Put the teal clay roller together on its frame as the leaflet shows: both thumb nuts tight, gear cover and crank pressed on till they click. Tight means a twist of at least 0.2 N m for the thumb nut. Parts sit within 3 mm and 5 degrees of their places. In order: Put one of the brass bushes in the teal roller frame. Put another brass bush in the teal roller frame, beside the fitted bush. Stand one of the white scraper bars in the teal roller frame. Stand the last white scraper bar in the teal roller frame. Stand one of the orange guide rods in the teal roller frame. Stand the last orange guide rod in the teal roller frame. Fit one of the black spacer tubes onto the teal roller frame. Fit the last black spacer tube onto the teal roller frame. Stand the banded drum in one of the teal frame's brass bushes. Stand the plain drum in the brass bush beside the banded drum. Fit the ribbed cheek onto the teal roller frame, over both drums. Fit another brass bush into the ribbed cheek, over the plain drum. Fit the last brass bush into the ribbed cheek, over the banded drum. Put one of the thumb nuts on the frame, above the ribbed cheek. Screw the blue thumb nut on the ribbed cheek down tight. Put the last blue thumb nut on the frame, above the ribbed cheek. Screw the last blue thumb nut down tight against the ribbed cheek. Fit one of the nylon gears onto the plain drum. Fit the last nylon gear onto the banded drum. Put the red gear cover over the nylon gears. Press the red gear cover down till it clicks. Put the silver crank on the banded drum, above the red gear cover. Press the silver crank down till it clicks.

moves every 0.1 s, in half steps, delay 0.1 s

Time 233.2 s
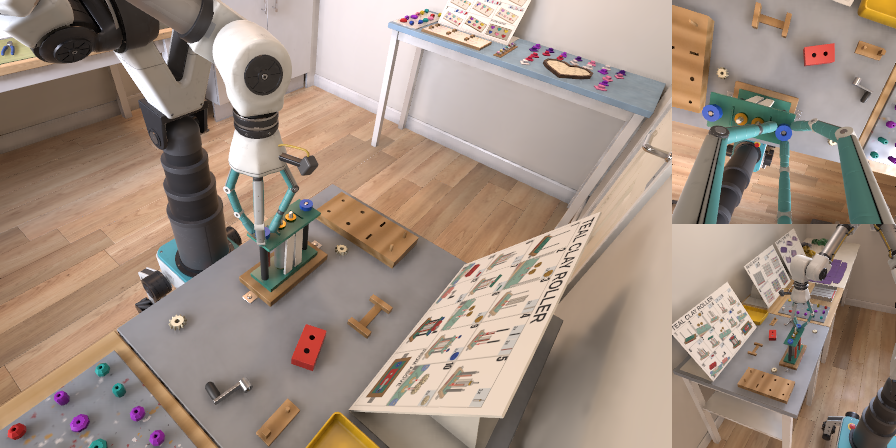C543 R477615368500600500419500441028t500480700i518510700m483511699e401492355

Rt500498500m498500500
Rm499500500
hold
R500494503500488500500
R500490503500474500500
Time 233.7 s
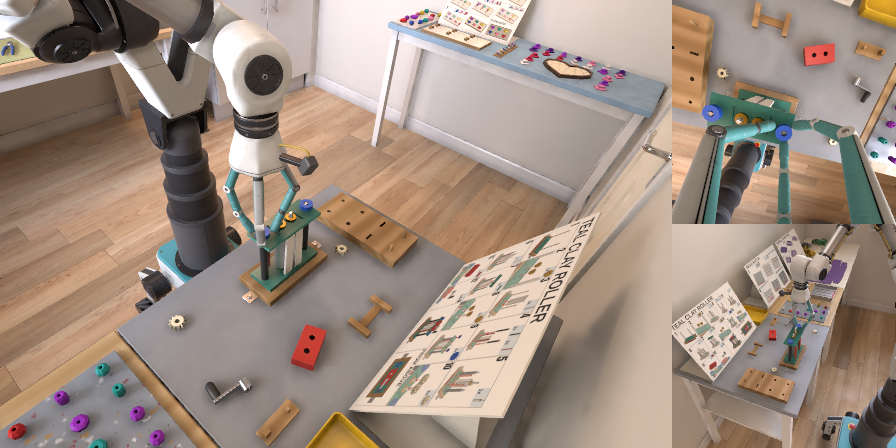C543 R477615368500600500420500440030t500478699i518511700m482511699e401492354

R500488503500444500500
R499490504500416500500i501500500e475554451
R500490503500396500500e469584434
R499492502500386500500e467602427
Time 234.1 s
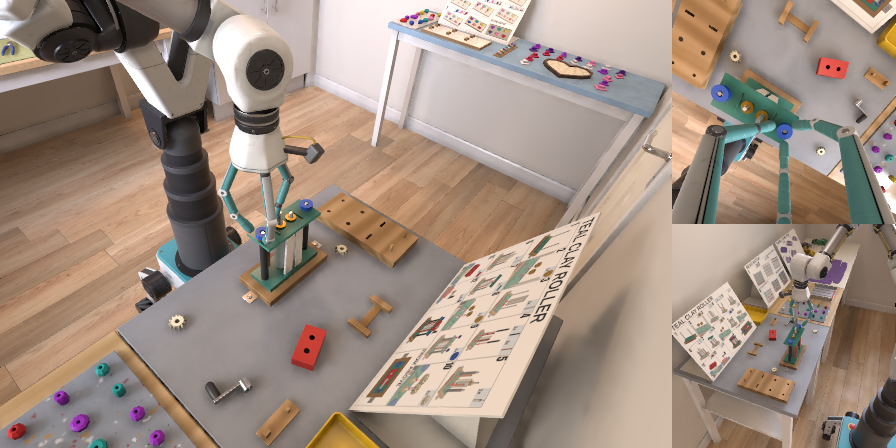C543 R477613369500600500460500408030t500478699i519511700m482511699e398499348

R500494500500384500500e474586443
R499496502500384500500
R500498503500384500500
R500500503500384500500e493528484
